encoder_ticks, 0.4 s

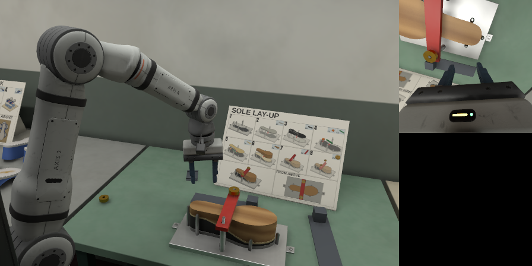R joints 47 11 112 0 53 130, 374 -342 141, 5 -6 -100, -5 100 -6, 53. Torso joints 379. Base. Camera -472 -333 631, 93 1 -38, 2 -100 2
2587,2178,3318,2047,2647,3522,53,379,0,0,2048

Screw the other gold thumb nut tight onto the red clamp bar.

2428,2113,3457,2041,2555,3227,53,379,0,0,2048
